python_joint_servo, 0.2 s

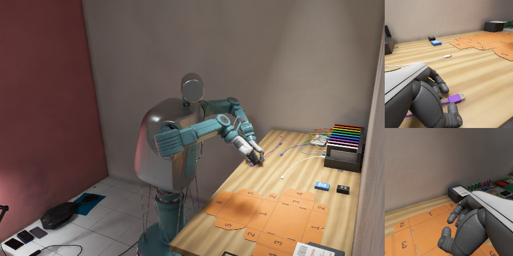R joints 146 62 -114 134 -119 87 -36, 549 -273 218, 54 30 -79, 49 -87 0, 3, tips 18 34 106, 18 60 108, 6 44 74. L joints 93 66 -100 127 -123 25 -110, 469 120 7, -17 -59 -79, -96 29 0, 14, tips 17 -27 106, 17 -67 108, 7 -44 74. Torso joints 154. Base. Camera 705 -1463 804, -33 88 -34, 94 33 -5
right.servo_j([2.554, 1.085, -1.981, 2.344, -2.084, 1.522, -0.624])
right.gripper.move(0.003)
right.move_thumb(0.018, 0.034, 0.106)
right.move_index(0.018, 0.060, 0.108)
right.move_middle(0.006, 0.044, 0.074)
left.servo_j([1.614, 1.149, -1.747, 2.212, -2.145, 0.445, -1.915])
left.gripper.move(0.014)
left.move_thumb(0.017, -0.027, 0.106)
left.move_index(0.017, -0.067, 0.108)
left.move_middle(0.007, -0.044, 0.074)
torso.move(0.154)
base.move(0.000, 0.000, 0.000)

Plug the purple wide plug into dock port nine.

right.move_index(0.019, 0.060, 0.108)
right.move_middle(0.006, 0.044, 0.073)
left.servo_j([1.569, 1.132, -1.733, 2.203, -2.215, 0.440, -1.872])
left.gripper.move(0.015)
left.move_thumb(0.017, -0.026, 0.106)
left.move_index(0.018, -0.067, 0.108)
